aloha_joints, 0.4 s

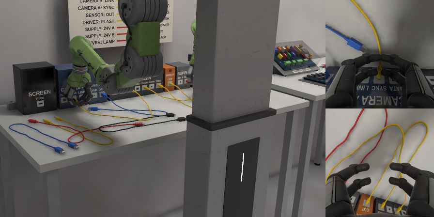R joints 23 -24 80 56 59 -146 -79, 441 -351 74, 0 0 -100, -42 91 0, 40, tips 18 -28 131, 18 28 130, -18 28 131, -18 -28 131. L joints -2 1 47 61 139 119 51, 589 177 27, 21 0 -98, 1 100 0, 0, tips 19 6 133, 18 -5 132, -18 -11 131, -18 10 131. Torso joints 728. Base. Camera -964 904 551, 76 -57 -30, -60 -80 2
[-0.042, 0.021, 0.814, 1.067, 2.434, 2.076, 0.894, 0.00, 0.019, 0.006, 0.133, 0.018, -0.005, 0.132, -0.018, -0.011, 0.131, -0.018, 0.010, 0.131, 0.408, -0.419, 1.395, 0.980, 1.029, -2.548, -1.385, 0.32, 0.018, -0.028, 0.131, 0.018, 0.028, 0.130, -0.018, 0.028, 0.131, -0.018, -0.028, 0.131, 0.728, 0.000, 0.000, 0.000]

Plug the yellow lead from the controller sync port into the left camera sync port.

[-0.025, -0.010, 0.863, 1.041, 2.355, 2.204, 0.854, 0.00, 0.019, -0.020, 0.107, 0.018, 0.031, 0.094, -0.018, 0.023, 0.099, -0.018, -0.024, 0.098, 0.407, -0.416, 1.393, 0.978, 1.028, -2.547, -1.385, 0.32, 0.018, -0.028, 0.131, 0.018, 0.028, 0.130, -0.018, 0.028, 0.131, -0.018, -0.028, 0.131, 0.728, 0.000, 0.000, 0.000]
